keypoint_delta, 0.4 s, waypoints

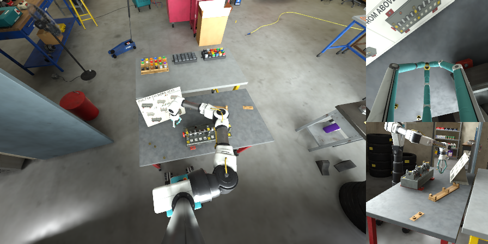R -76 1077 530, 0 100 1, 77 1 -63, 12, tips 0 -12 198, 10 6 199, -12 7 199. Base. Camera 1138, 0 89 46, 100 0 0

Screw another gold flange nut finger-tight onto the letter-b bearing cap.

R591430477505500477495500521t500512496i484491493m516491493 B500500500
